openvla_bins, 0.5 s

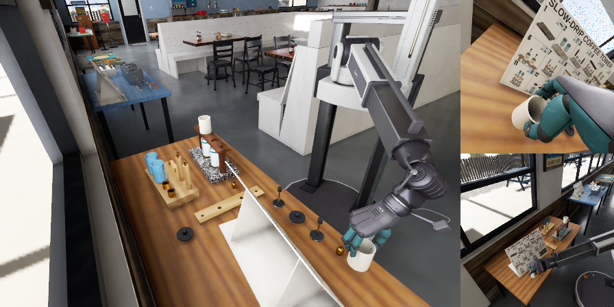R 350 252 650, 4 85 53, -99 9 -8, 48, tips 15 14 122, 24 78 123, 6 78 123, -8 28 67, -17 30 58. Base. Camera 683, -4 -85 -53

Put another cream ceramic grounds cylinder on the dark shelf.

60 75 165 128 128 128 93 128 127 129 128 128 128 128 128 128 128 128 127 128 128 127 128 128 128
